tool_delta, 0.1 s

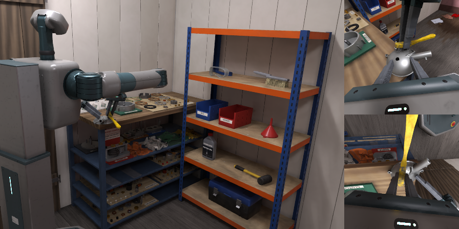R -392 549 1856, -33 91 23, -82 -16 -56, 21. L -467 565 1864, 75 65 11, 14 0 -99, 58. Base. Camera 1470, 1 28 96, 100 -4 0

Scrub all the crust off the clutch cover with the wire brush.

R502518506500500500479 L491500508500497499499 B500500500
